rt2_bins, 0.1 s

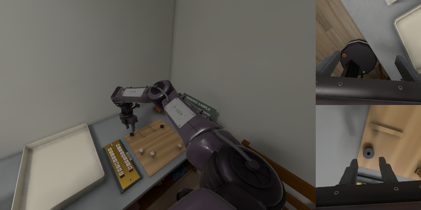R 623 -366 74, -1 0 -100, -99 -15 1, 42. L 444 267 291, 0 0 -100, 67 -75 0, 110. Base. Camera 116 -66 665, 54 -61 -58, -75 -66 0

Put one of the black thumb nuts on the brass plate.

0 128 128 128 128 128 128 159 128 128 128 128 128 128 0 128 128 128
